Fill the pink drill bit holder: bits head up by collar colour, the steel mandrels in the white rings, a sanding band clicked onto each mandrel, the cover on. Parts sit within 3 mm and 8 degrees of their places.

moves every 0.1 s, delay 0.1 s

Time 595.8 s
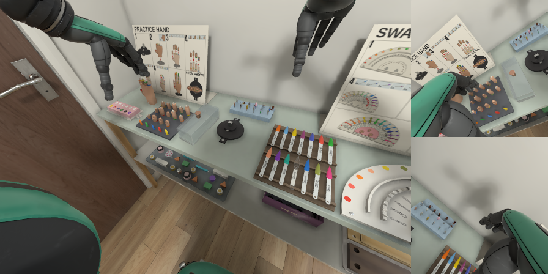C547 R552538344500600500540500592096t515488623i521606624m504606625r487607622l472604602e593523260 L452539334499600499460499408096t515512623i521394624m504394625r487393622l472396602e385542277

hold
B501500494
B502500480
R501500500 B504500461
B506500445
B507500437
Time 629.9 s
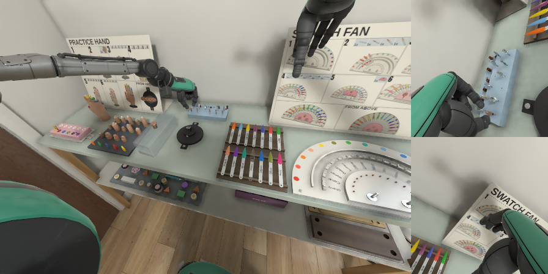C547 R552538344500600500540500592096t515488623i521606624m504606625r487607622l472604602e593523260 L476590382498598519413508451005t515467625i516438626m507456574r490459566l478461559e407515300

L500506500
hold
hold
hold
Lt500493500i501505500
hold
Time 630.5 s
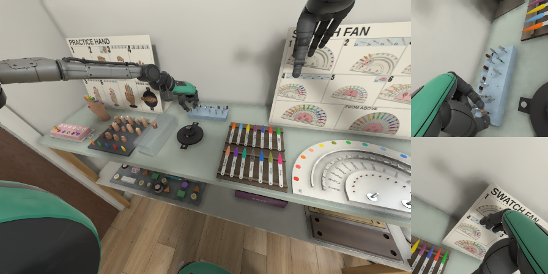C547 R552538344500600500540500592096t515488623i521606624m504606625r487607622l472604602e593523260 L476592382498598519413508451005t515467625i516438626m507456574r490459566l478461559e408516301

Lt500493500i501506500
Lt500494500i500506500
L500499500t500495499i500503499
L500497500t500494498i500504498m500500498r500500498l501500498
L500495500m500500497r500500497
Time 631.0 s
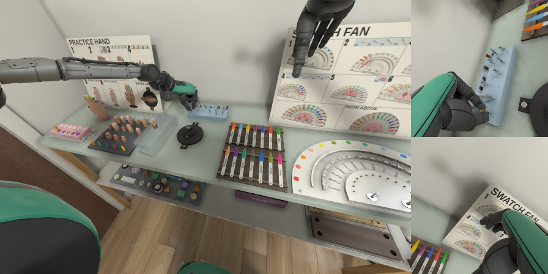C547 R552538344500600500540500592096t515488623i521606624m504606625r487607622l472604602e593523260 L476592382498598519413508451000t515461626i516443626m507456574r490459566l478461559e408516301

L500492500t501495498m500500497l501500497
L500493499m500500497r499500498l500499498
hold
hold
hold
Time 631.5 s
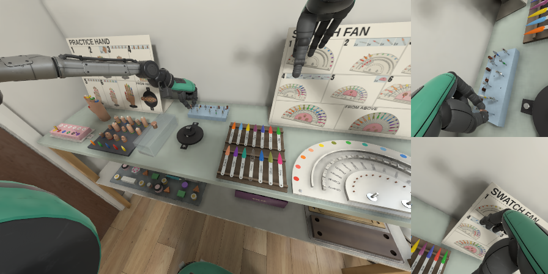C547 R552538344500600500540500592096t515488623i521606624m504606625r487607622l472604602e593523260 L477589382498598519413508451000t515460625i516443626m507456570r490460562l479460556e407515300

L500490500
L499479500
L496464499500498500500
L490457498500495500500
L475457495500491500500
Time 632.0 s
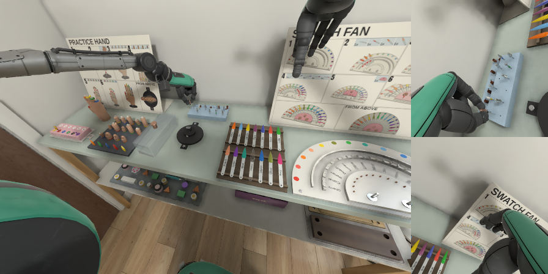C547 R552538344500600500540500592096t515488623i521606624m504606625r487607622l472604602e593523260 L475580381498598519414508449000t515460625i516443626m507456570r490460562l479460556e405512297

L460466493500489500500e475496474
L448479491499487500500
L444489491499486500500
L446496491499487500500
L452500491499488501500e473554479
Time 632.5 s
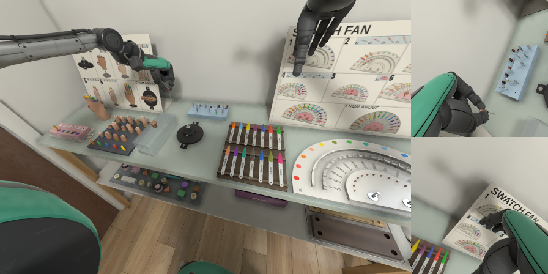C547 R552538344500600500540500592096t515488623i521606624m504606625r487607622l472604602e593523260 L454567377495598519426509433000t515460625i516443626m507456570r490460562l479460556e390518282

L456502491499488501500e483580486
L452502492499487501500e494588488
L446502491499485501500e502574486
L440502489499483501500e503551483
L439500489499483501500
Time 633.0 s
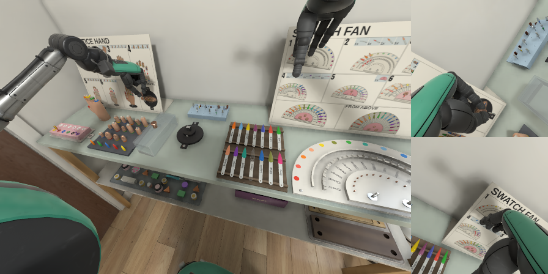C547 R552538344500600500540500592096t515488623i521606624m504606625r487607622l472604602e593523260 L429567373491598517443509418000t515460625i516443626m507456570r490460562l479460556e387555274

L439501488499483502500
L439501489499483502500
L440501490499483501500
L440501490499484501500
L440501490499484501500
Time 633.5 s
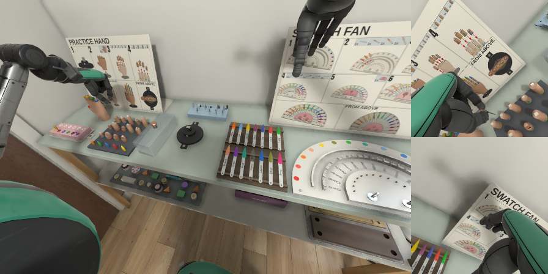C547 R552538344500600500540500592096t515488623i521606624m504606625r487607622l472604602e593523260 L400567368487598513469509405000t515460625i516443626m507456570r490460562l479460556e388565268

L440501489499484501500
L440501489500485501500
L440504489500486501500t500496499r500499499
L441510490499487501500
L447518491499487501500e498501492
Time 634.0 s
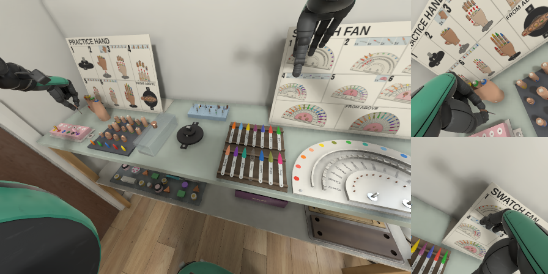C547 R552538344500600500540500592096t515488623i521606624m504606625r487607622l472604602e593523260 L371568362484598510493509401000t515460625i516443626m507456570r490459562l479460556e388568265

L459530493499489501500
L473536495500492502500
L487533497
L495524499500498501500
L499512500
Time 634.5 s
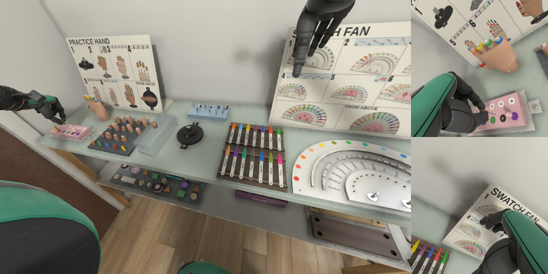C547 R552538344500600500540500592096t515488623i521606624m504606625r487607622l472604602e593523260 L356582359482598507507508401000t515461625i516443626m507456570r490459561l479460556e389572261

L500504499
hold
hold
hold
L500501499
L500502498
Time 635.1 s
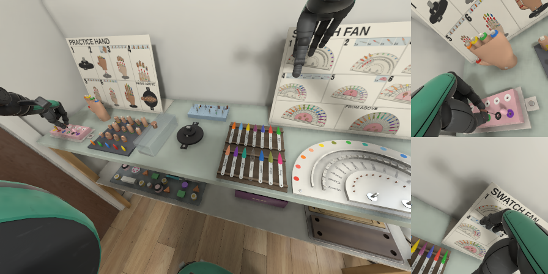C547 R552538344500600500540500592096t515488623i521606624m504606625r487607622l472604602e593523260 L356585359482598506508508401000t515461625i516443626m507456570r490459561l479460556e389573260

L500503498
L500503499
L501503500
L500503500
L500503500
